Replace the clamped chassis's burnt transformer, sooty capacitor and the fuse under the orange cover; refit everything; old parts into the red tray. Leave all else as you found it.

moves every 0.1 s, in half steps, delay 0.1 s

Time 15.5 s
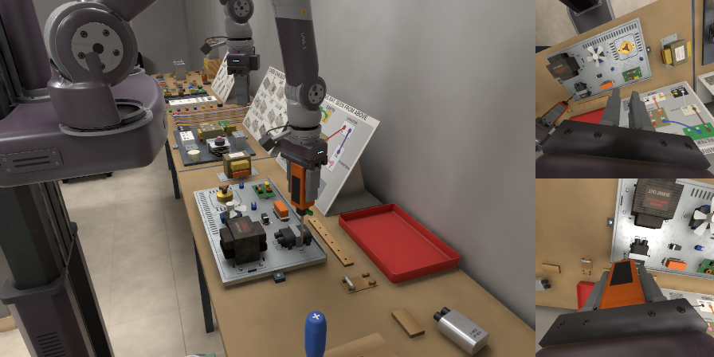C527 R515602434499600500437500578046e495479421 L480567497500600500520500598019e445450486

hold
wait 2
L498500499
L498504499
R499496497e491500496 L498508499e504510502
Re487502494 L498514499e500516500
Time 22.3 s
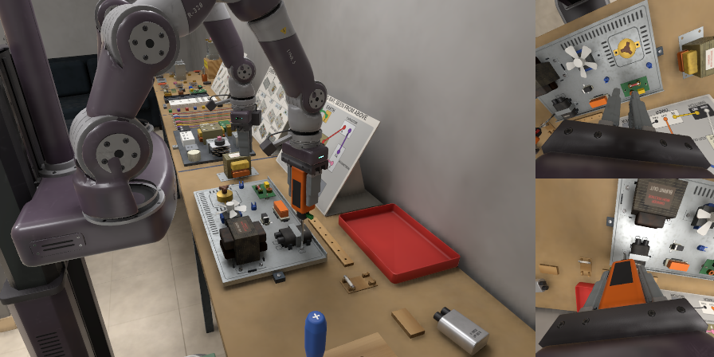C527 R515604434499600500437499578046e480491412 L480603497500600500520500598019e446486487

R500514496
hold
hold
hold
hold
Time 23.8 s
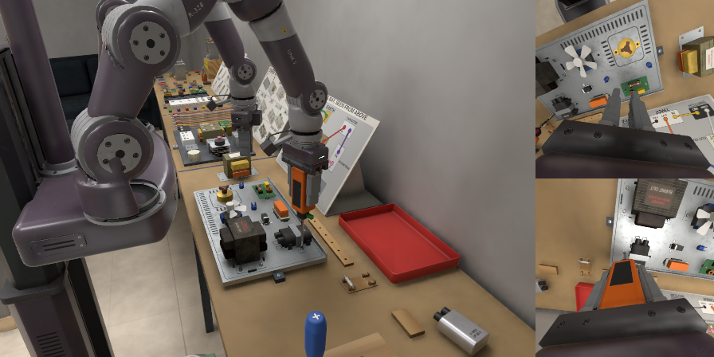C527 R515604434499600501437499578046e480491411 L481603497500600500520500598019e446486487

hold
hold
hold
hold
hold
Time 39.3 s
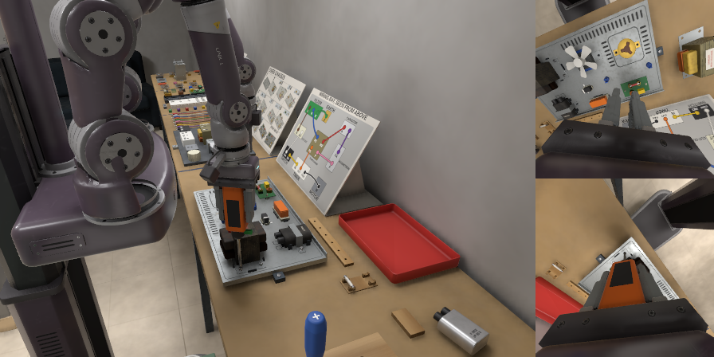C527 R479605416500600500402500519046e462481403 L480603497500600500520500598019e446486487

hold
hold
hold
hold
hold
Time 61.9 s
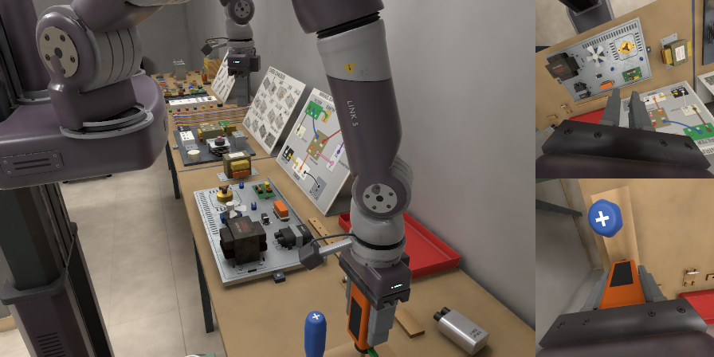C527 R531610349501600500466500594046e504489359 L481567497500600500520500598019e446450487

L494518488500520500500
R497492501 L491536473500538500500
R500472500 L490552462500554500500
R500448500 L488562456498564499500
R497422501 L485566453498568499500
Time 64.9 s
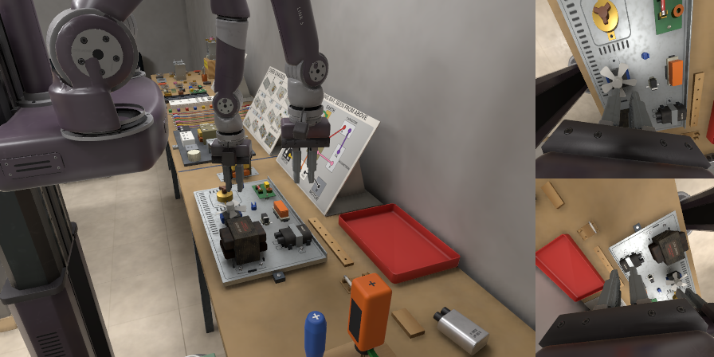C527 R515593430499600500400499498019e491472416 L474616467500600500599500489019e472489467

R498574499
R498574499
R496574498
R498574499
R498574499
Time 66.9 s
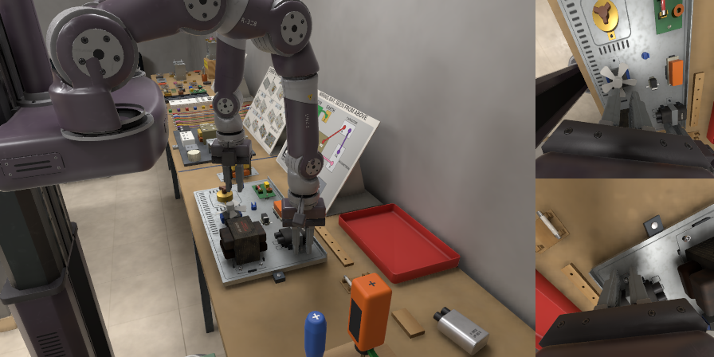C527 R515638432500600500400500499019e502513424 L474616467500600500599500489019e472489467

hold
hold
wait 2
R498500499500500500497
hold
hold
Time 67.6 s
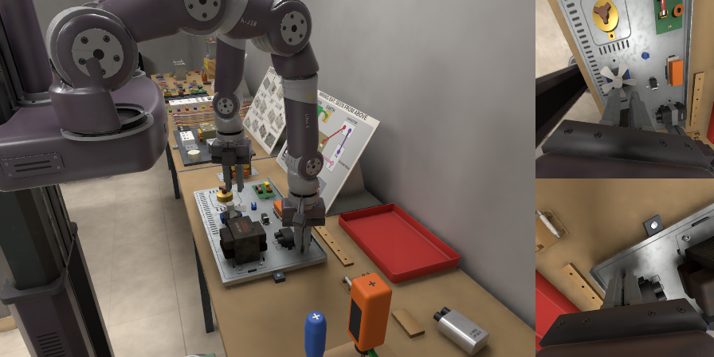C527 R515638432500600500400500499007e502513424 L473616467500600500599500489019e472489467

R503498499500456500500 L509500478500506500500
R504496500500414500500 L521502452500510500500
R505494503501402498500 L526512437500512500500
R505492503501408498500 L528526433500514500500
R502478501500442500500 L522546451500512500500e518548458
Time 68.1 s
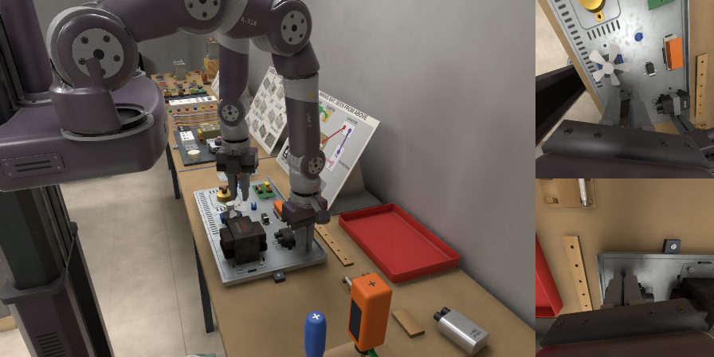C527 R516638432500600500418500442007e502513423 L478618456500600500598500481019e472490459

R502464505500484500500 L512560475e523562476
R517462524500512500500 L504562491498502499500
R533466542500528500500 L501554498
R551478560500542500500 L499530502499500497500
R560494569500548500500 L496510503
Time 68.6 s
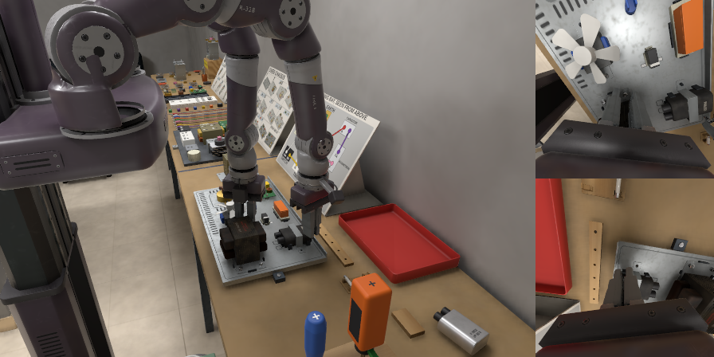C527 R522629439500600500420500441007e501507425 L481633451499600500597501476019e476505453

R554508564500544500500
R541522549500534500500
R522538528501518498500
R505546509501506498500 L498498499
R498530499
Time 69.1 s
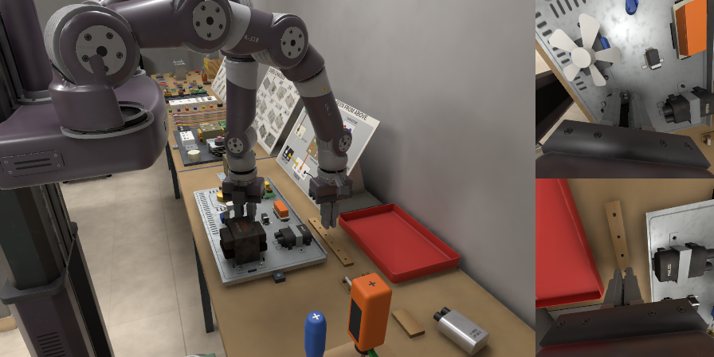C527 R533636452499600500405499467007e501519429 L481634451500600500597500476019e476507452

hold
hold
hold
R497504501 L502512496
R496512503 L503522493
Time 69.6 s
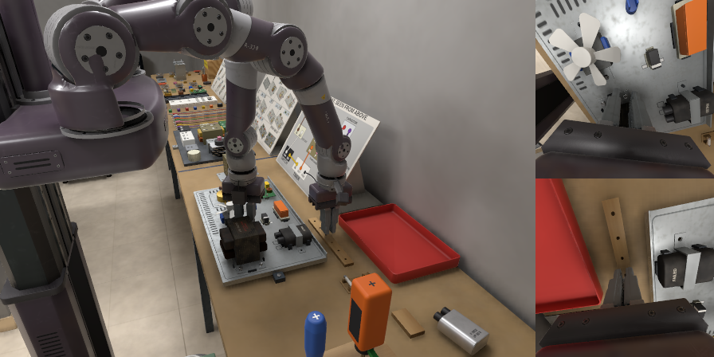C527 R533638452500600500405500467007e501523429 L481634451500600500597500477019e476507452

R497514501 L503520495
R499510502 L498516499
R498506499
hold
hold
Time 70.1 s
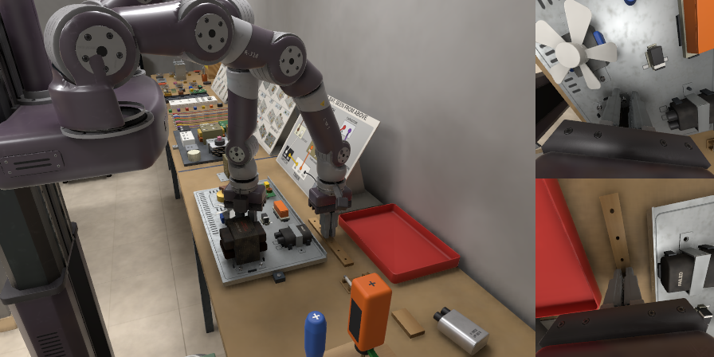C527 R533641452500600500405500467007e500527429 L481639450500600500597500477019e477512452

R497498501 L498500499500500500487
hold
L497498501
R498498499
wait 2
R498498499500500500511 L496498500500454500500
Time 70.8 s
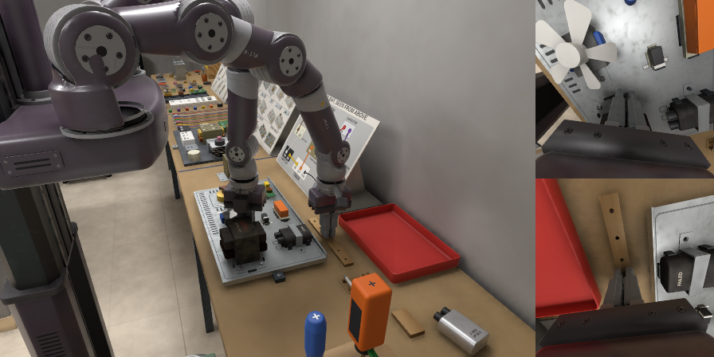C527 R533641452500600500405500467007e500527429 L481639450500600500597500477008e477512452

R498494499 L494496499500408500500
R497472501 L494494499500392500500
R497450496 L494492499500398500500
R488444474500504500500 L496478498500438500500
R475450446500508500500 L502464501
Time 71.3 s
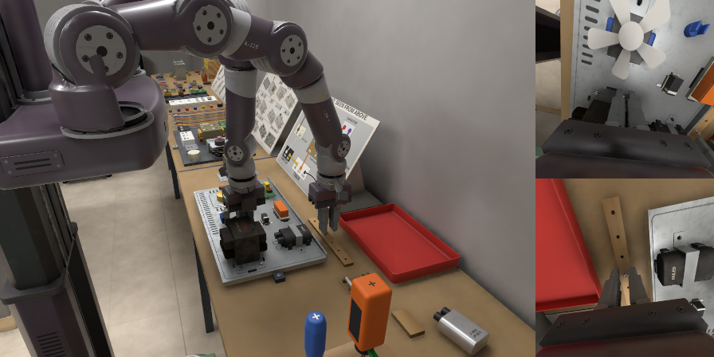C527 R533636452500600500405500467018e501521429 L480638450500600500587500549008e475511452

R463468424500512500500 L523460511500504500500
R454488411499514502500 L551466523500512500500
R443498419499514502500 L575480529500518500500
R436498436499514502500 L586492533500520500500
R439498455497512501500 L573498529500516500500
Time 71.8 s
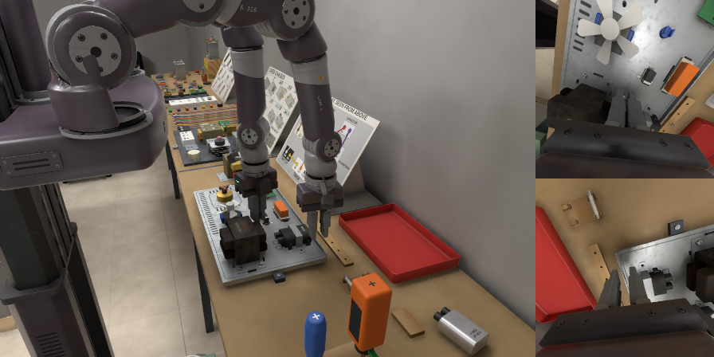C527 R523629432500600501402501478018e503506421 L491630454500600500587500549008e477504458

R447498472498508499500 L556498522501512498500
R442498478500508500500 L553498519501510498500
R429500477499510502500 L560498518501508498500
R416500473499512502500 L579498516501510498500
R409502472500512500500 L593500514500512500500
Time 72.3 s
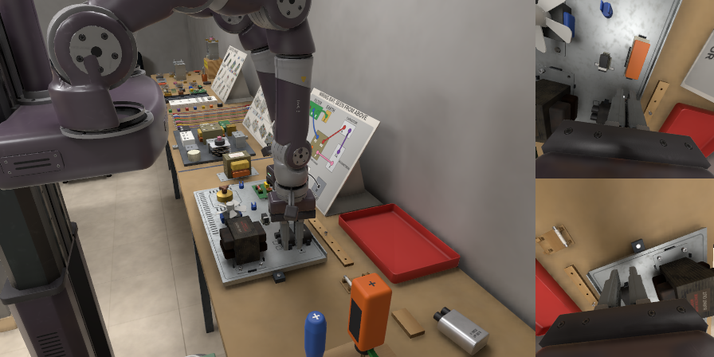C527 R506629423500600500401500488018e501502420 L509630460500600500592500539008e481508465

R431518478500508500500 L584510510500510500500
R460532487499504502500 L565522507501506498500
R481522493 L539538503
R493506497 L512546499
L498530499
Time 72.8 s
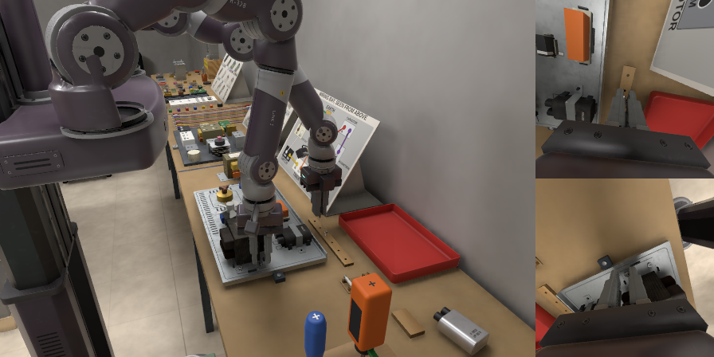C527 R491634418500600500400500495018e498507422 L529635463499600500595501532008e484524468

L496510498
R497498501 L496500498
hold
hold
hold
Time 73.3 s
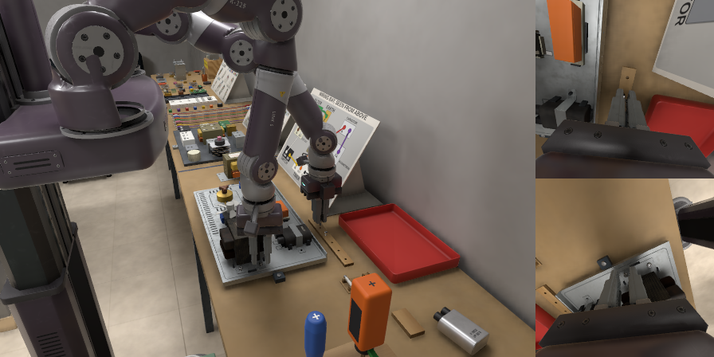C527 R491634418500600500400500494018e498508422 L529639462500600500595500532008e484528467

R498510504 L498504499
R497520507 L496510498
R496520505 L498514499
R499514502 L497512501
L497506501
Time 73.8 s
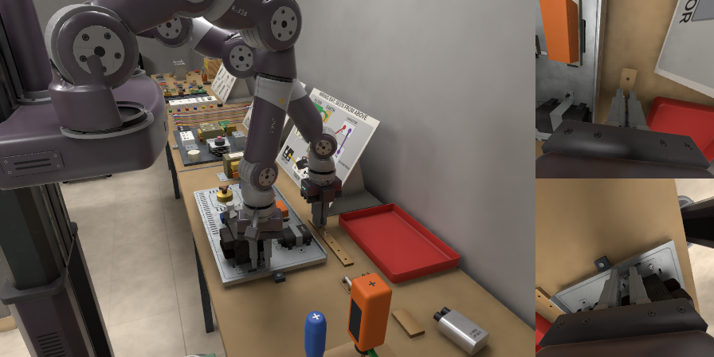C527 R491638419500600500400500495018e498511423 L529642462500600500595500532008e483531467

R497500501
hold
R498498499501500498488
hold
hold
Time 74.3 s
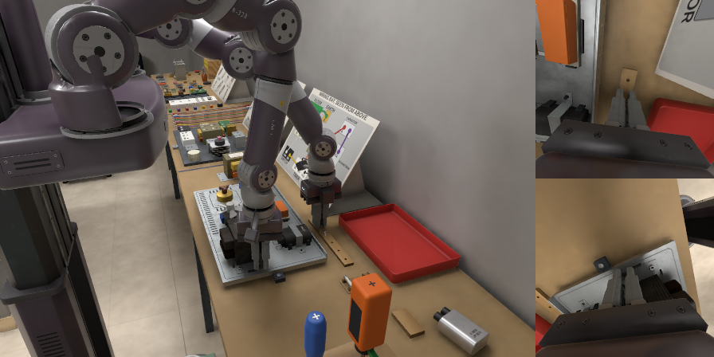C527 R491639419500600500400500494008e498512423 L529642462500600500595500532008e483532467

hold
L498498499
R497498501500500500497
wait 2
R502498501500454500500 L497498501500500500511
R504496502500408500500 L497494501
R504494502500392500500 L498474499
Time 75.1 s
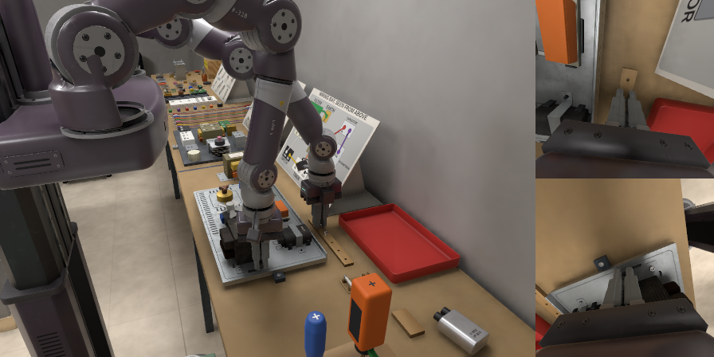C527 R491638419500600500402500480008e498512423 L529642462500600500595500532008e483532467

R503492504500398500500 L494454499
R501478503500438500500 L476444499500504500500
R504464502500482500500 L453446497500510500500
R526460506500512500500 L426466493500514500500
R551466514500528500500 L410486490499516502500
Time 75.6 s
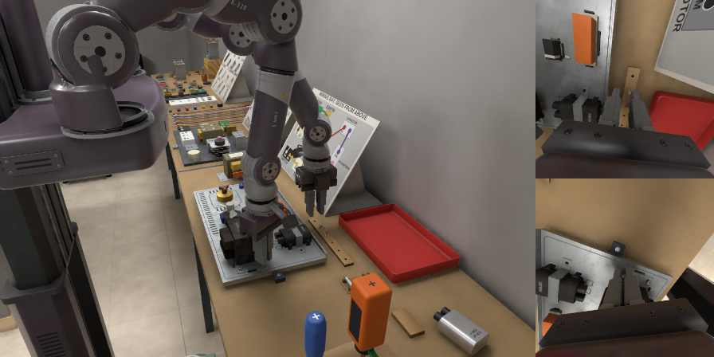C527 R492634420500600500437500423008e497507423 L524631462501600500596499528019e484516467

R556480514500528500500 L427496489499514502500
R551492514500524500500 L452498490501510503500
R549498515500522500500 L461500490501506503500
R546500515500518500500 L462500491500506500500
R538498514500516500500 L466498492500506500500
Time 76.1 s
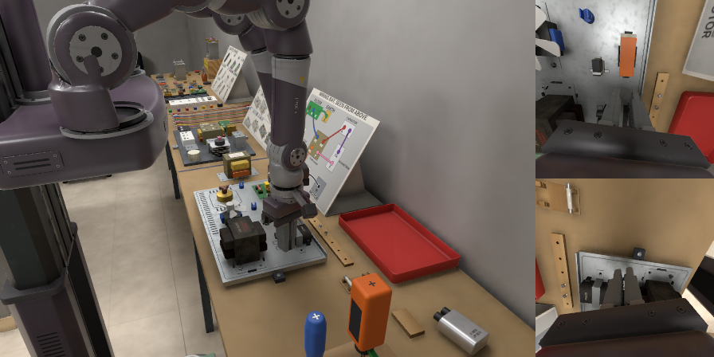C527 R507629423500600500420500439008e501502420 L507630459500600500598500518019e481507464

R533498514501512498500 L470496492500504500500
R532498511501510498500 L469498491500504500500
R529498509500512500500 L468500489500504500500
R531498515500512500500 L461500488499506502500
R532498517501510498500 L460498487499506502500
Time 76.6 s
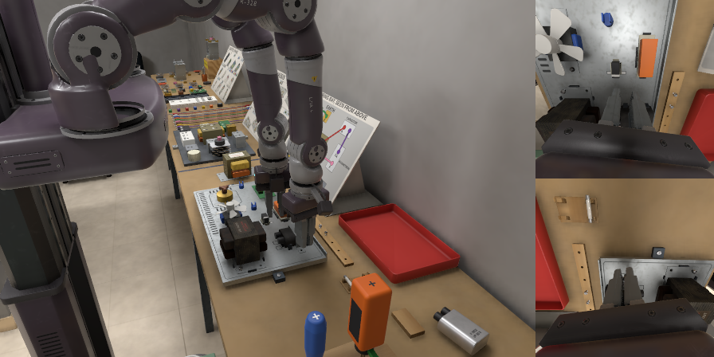C527 R517629427500600500413500450008e504504420 L499630457501600500599499513019e479505461

R534498525501512498500 L454498485500506500500
R553498548501516498500 L432500476500506500500
R565502563500518500500 L413500469500506500500
R556512563500516500500e510542525 L409500467500506500500
R540524550501512498500e513546524 L416506471500506500500
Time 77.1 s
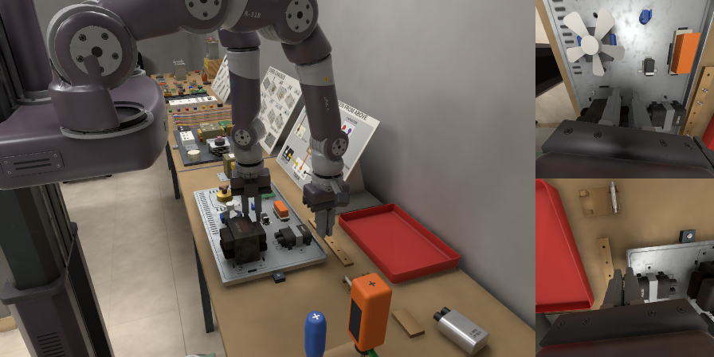C527 R530630437500600500407500462008e504509423 L482630451500600500600500507019e474503454

R519540525 L443522479
R502546505 L468530489499502502500
R497526501 L487518496
hold
hold
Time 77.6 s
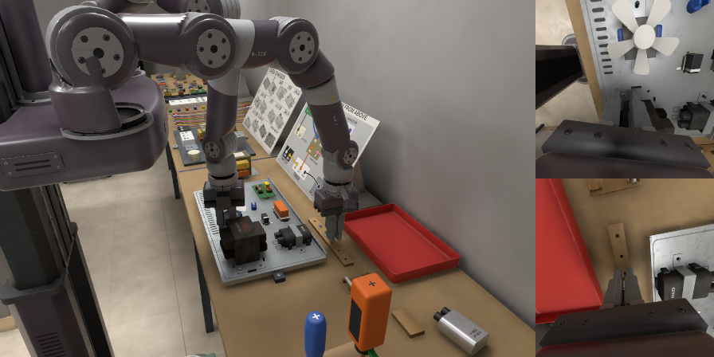C527 R535638444500600500406500467008e505521426 L469635446500600500600500504019e470507446

hold
R499504502 L498508499
R501510503 L500518500
R500512500 L500518500
R498510499 L497514501
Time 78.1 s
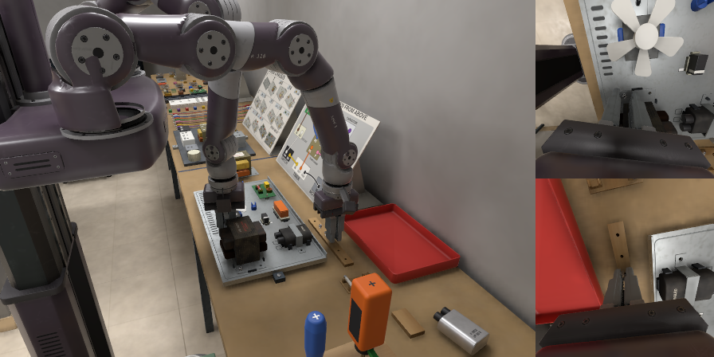C527 R536640445500600500406500467008e505522426 L469637446500600500600500504019e471509446

R498506499
L497502501
R497498501
L497498501500500500487
hold
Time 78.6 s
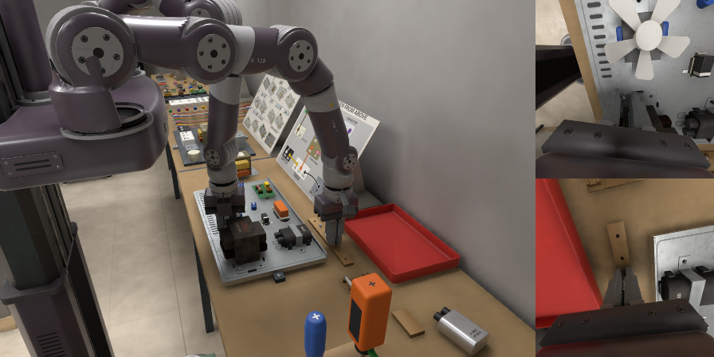C527 R536641444500600501406500467008e505524426 L469639446500600500600500504019e471512446

hold
hold
L498500499500500500497
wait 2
R498498499500500500511 L497496501501454498500
R498494499 L494496499501408498500
R498474499 L493496497500392500500
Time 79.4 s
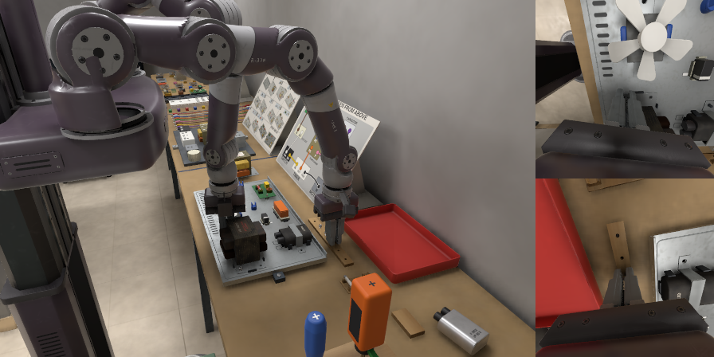C527 R536641444500600500406500467008e505524426 L469639446500600500598500518008e471511446

R495452497500502500500 L495492497500398500500
R483444481500510500500 L496478500500438500500
R464448460499518502500 L502464501
R446468443499524502500 L526460510500504500500
R432488434499530502500 L554466522500516500500
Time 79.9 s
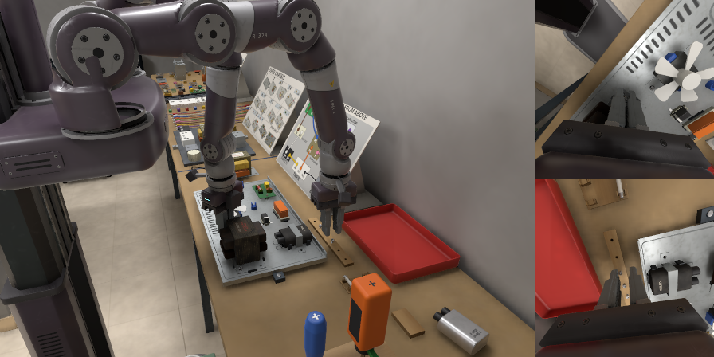C527 R532631440500600501403500474019e506510425 L469634446500600500564500577008e470507445

R430496442499532502500 L578482531500522500500
R432498456497528501500 L596494535500526500500
R441500471498522499500 L598498536500528500500
R449498482500516500500 L592498535500526500500
R440498482499516502500 L576498528501524498500
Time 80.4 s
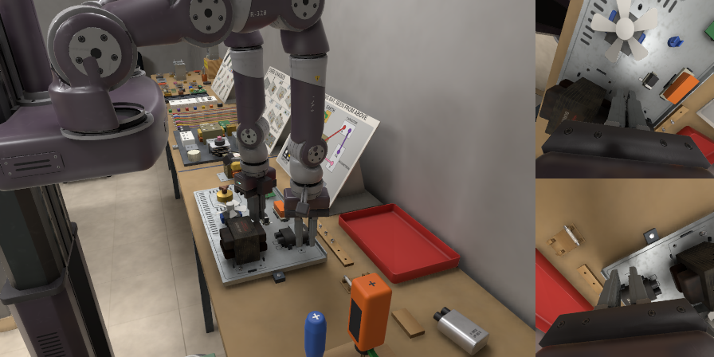C527 R515629426501600500400501500019e506503422 L490630454500600500578500562008e477504458

R426500478499518502500 L559498520501520498500
R415498474500518500500 L555498520501518498500
R403498471500516500500 L558500523501518498500
R402500473500514500500 L570500534501522498500
R408504475500512500500 L583500544500524500500
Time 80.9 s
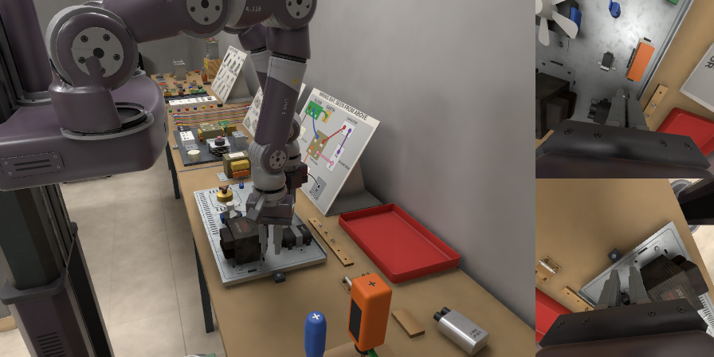C527 R494629420501600500401501516019e503503426 L509630460500600500589500546008e481508465

R434518481501508503500 L576510545500520500500
R459530489 L557522539501514498500
R479522497500502500500 L530538521
L508546506
L498530499
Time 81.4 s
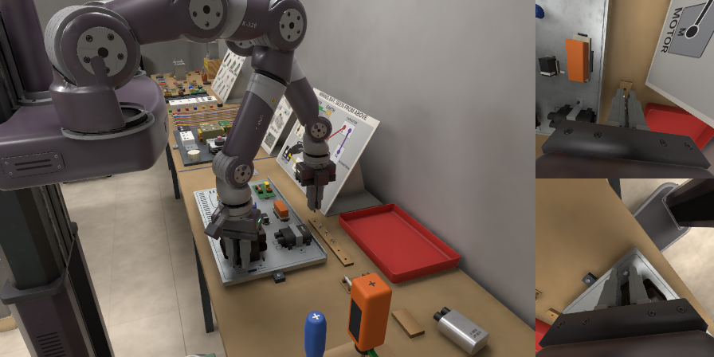C527 R479634415500600501403500523019e500513430 L526635470499600500595501531008e484522472

hold
hold
hold
hold
hold
R499500502
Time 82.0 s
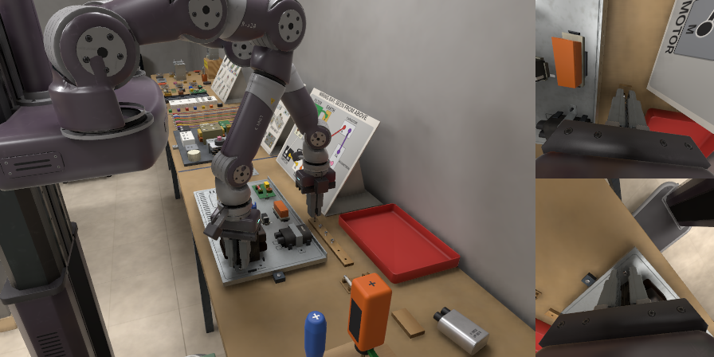C527 R479634415500600501403500523019e500513430 L526639470500600500595500531008e484526472

hold
hold
hold
R498508499 L497504501
R497518496 L497510501
R497518496 L500512500
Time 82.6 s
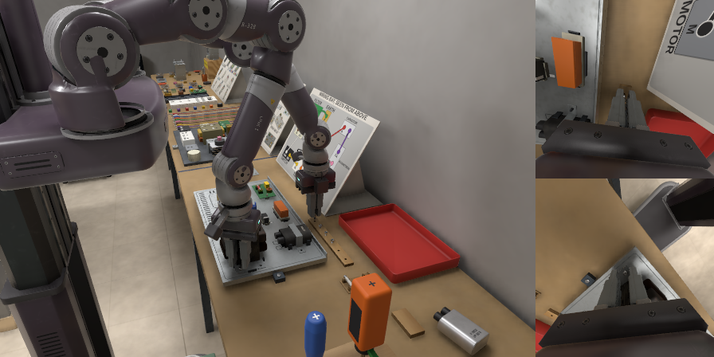C527 R479635416500600500403500523019e500514430 L526639470500600500595500531008e484526472

R498514499 L500510500
R498508499
L498500499
hold
R497498501500500500488
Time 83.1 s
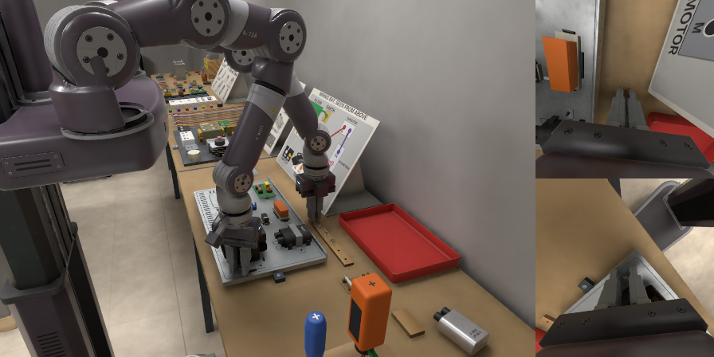C527 R479639415500600501403500523019e500517430 L526642470500600500595500531008e484529472

hold
hold
hold
R498498499500500500497
hold
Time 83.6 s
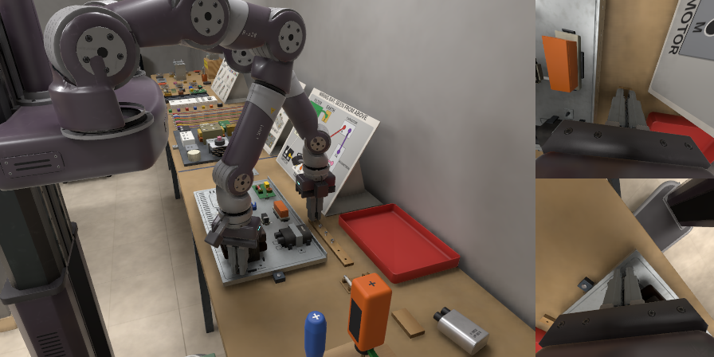C527 R479639415500600500403500523008e500517430 L526642470500600500595500531008e484529472

hold
R500498500500454500500 L497498501500500500511
R503496499500406500500 L497496501
R504496500500392500500 L498488499
R504492502501398498500 L498482499
R502478501501436498500 L498486499
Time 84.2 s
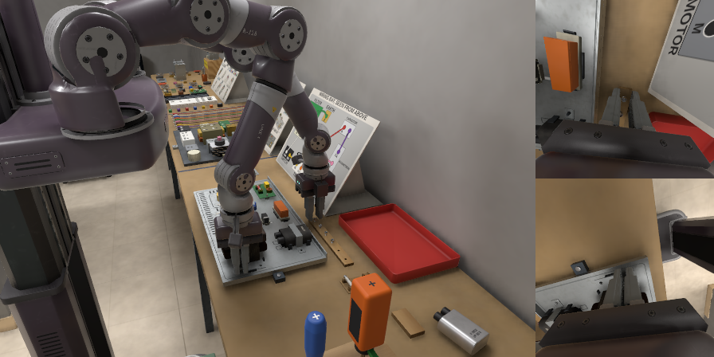C527 R480638415499600500405499468007e500516429 L526641470500600500595500531019e484528472

R504464502
R527460509500502500500 L497496501
R554466517500508500500
R579480525500512500500
R594494530500514500500
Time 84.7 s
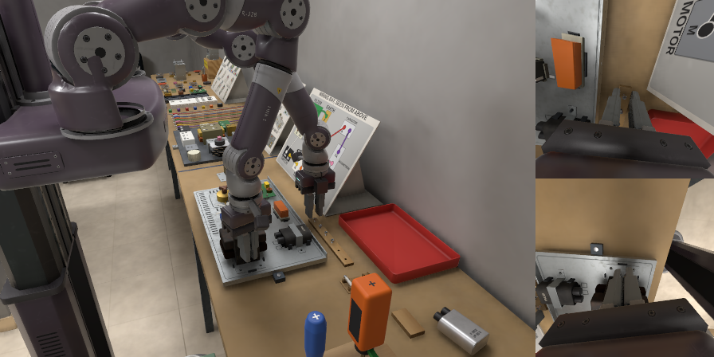C527 R486630417500600501417500445007e502506427 L526639471500600500595500531019e484526472

R596500531500514500500
R591498528498514499500 L498498499
R574496522498512499500
R555498520500508500500
R552498521501508498500
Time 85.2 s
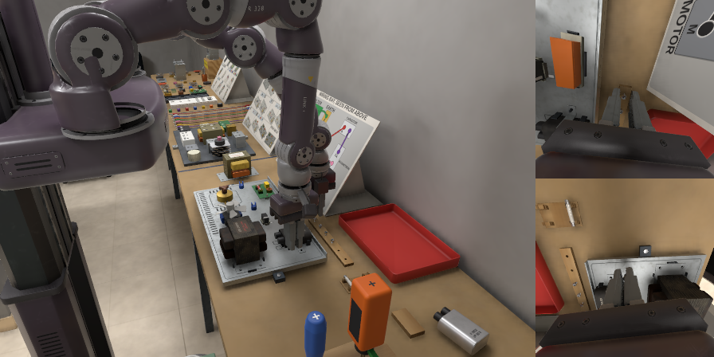C527 R511629425499600500410499456007e506502422 L526639470500600500595500531019e484526472

R560498522501510498500
R573500529500510500500
R585502535500510500500
R577510533501510498500
R559522529501508498500
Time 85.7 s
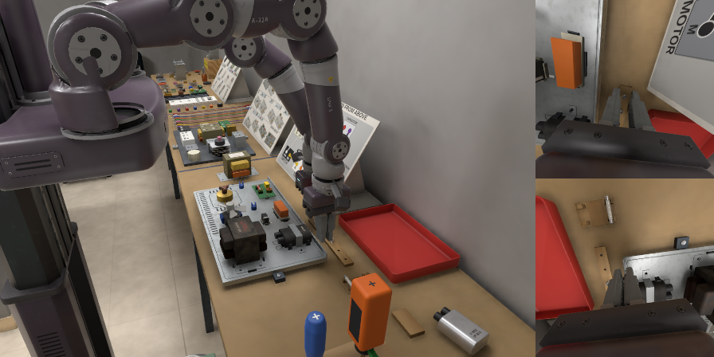C527 R530630432499600500407499464007e508507421 L526639470500600500595500531019e484526472

R531536515
R507544503
R497530501
R496510500
hold
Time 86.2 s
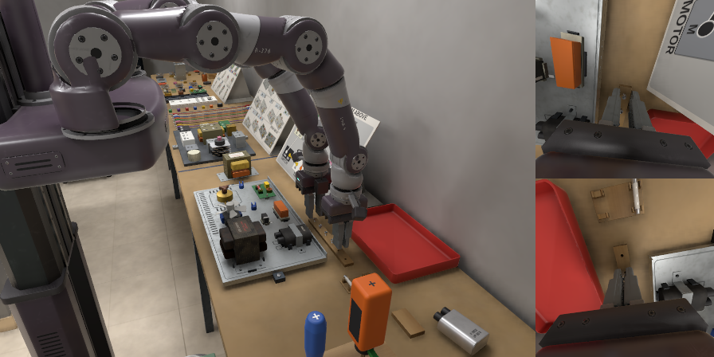C527 R539638436499600500405499467007e508520420 L526639470500600500595500531019e484526472

hold
R498504499
R496508498
R496510498
R498510499
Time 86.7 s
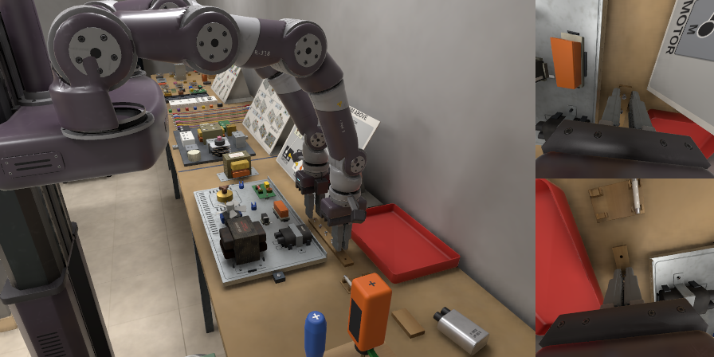C527 R538640436499600500405499467007e508521420 L526639470500600500595500531019e484526472

R498506499
hold
hold
R497498501500500500511 L490482497
R497496501 L481464493
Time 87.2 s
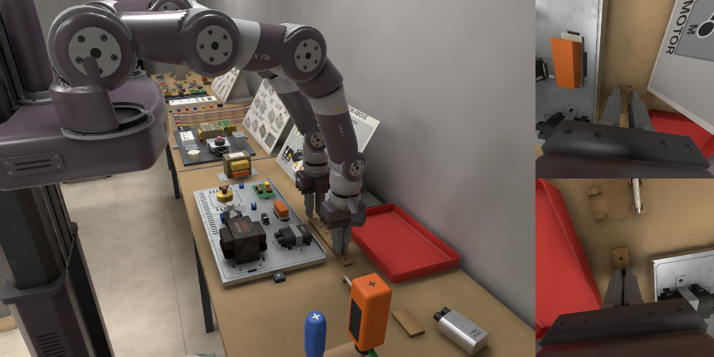C527 R538641436500600500405500467007e508523420 L526639470500600500595500531019e484526472

R498484499 L475450492
R498470499 L471444491
R497466501 L473448491
R497468501 L478460494
R498478499 L487478496
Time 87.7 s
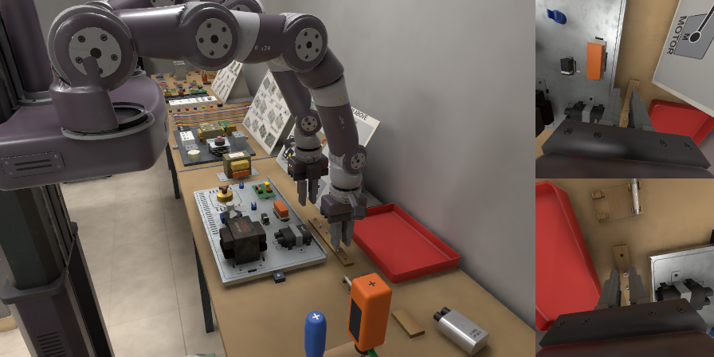C527 R538637436500600500405500467018e508518420 L521627468501600500595499532019e483510471

L494492499
hold
hold
B501501500
B508506500
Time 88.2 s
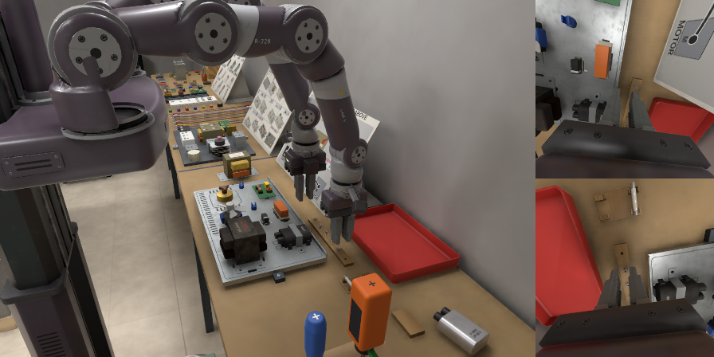C527 R538634436499600500406499467018e508516420 L519624468500600500595500531019e483507471

B519515501
B530523502
B535526502
B533525502
B524519501
